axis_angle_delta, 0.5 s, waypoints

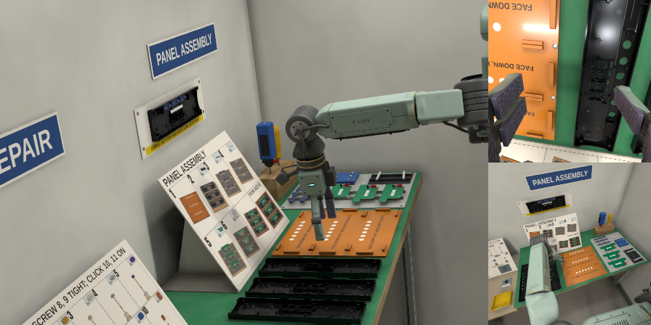R 542 377 92, -2 -13 -99, -20 97 -12, 92. Base. Camera -59 1842 694, 45 -85 -27, -89 -44 -13

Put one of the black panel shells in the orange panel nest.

position: 0.1 4.7 -0.7; rotation: 0.86 -0.19 -0.47 8.3
base: 0.0 0.0 0.0
